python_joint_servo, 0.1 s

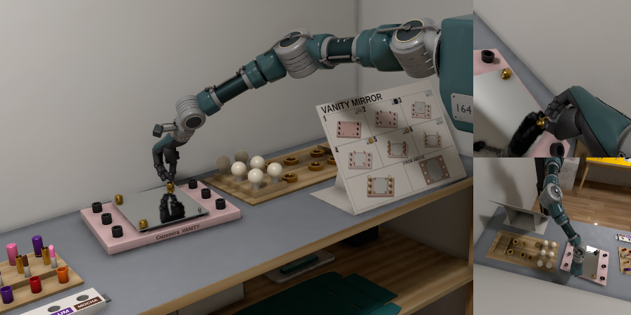R joints 51 83 -83 50 71 -39 64, 361 -796 75, 0 0 -100, 22 -98 0, 7, tips 15 34 124, 24 55 126, 6 57 125, -10 40 66, -21 39 60. Torso joints 748. Base. Camera 1106 683 677, -52 -79 -32, -82 57 -7
arm.servo_j([0.882, 1.457, -1.446, 0.879, 1.234, -0.681, 1.119])
arm.gripper.move(0.007)
arm.move_thumb(0.015, 0.034, 0.124)
arm.move_index(0.024, 0.055, 0.126)
arm.move_middle(0.006, 0.057, 0.125)
arm.move_ring(-0.010, 0.040, 0.066)
arm.move_little(-0.021, 0.039, 0.060)
torso.move(0.748)
base.move(0.000, 0.000, 0.000)

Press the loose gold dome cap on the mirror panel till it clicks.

arm.gripper.move(0.001)
arm.move_thumb(0.015, 0.039, 0.124)
arm.move_index(0.024, 0.050, 0.126)
arm.move_middle(0.006, 0.052, 0.125)
